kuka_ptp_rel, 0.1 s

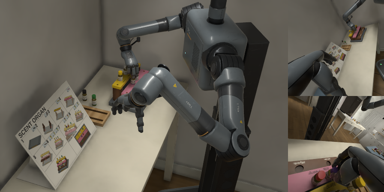R joints -24 59 8 108 96 -90 -99, 294 -420 154, -3 1 -100, -19 98 1, 13, tips 17 30 123, 25 60 125, 6 59 125, -14 43 56. L joints 7 59 22 127 101 -99 -28, 431 303 453, 1 0 -100, -36 93 -1, 96, tips 17 13 122, 29 -106 123, 6 -107 125, -18 -107 121. Torso joints 858. Base. Camera 619 1310 1308, -18 -79 -59, -98 19 4

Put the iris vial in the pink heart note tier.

R: PTP_REL {A1 0.04, A2 -0.07, A3 -0.15, A4 -0.11, A5 -0.10, A6 0.09, A7 -0.10}
R: GRIP(0.6)
